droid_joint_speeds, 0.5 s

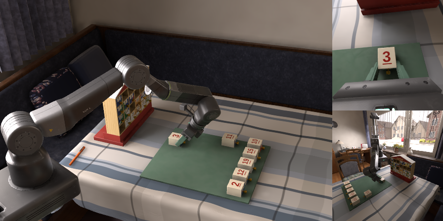R joints 18 82 33 27 89 -134, 678 -149 30, -20 55 -81, 94 34 0, 45. Torso joints 499. Base. Camera -463 -1225 1134, 60 61 -52, 69 -72 -5

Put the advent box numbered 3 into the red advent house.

[-0.03, -0.19, 0.12, 0.01, 0.05, 0.06, 0.63, 0.000, 0.000, 0.000, 0.000]
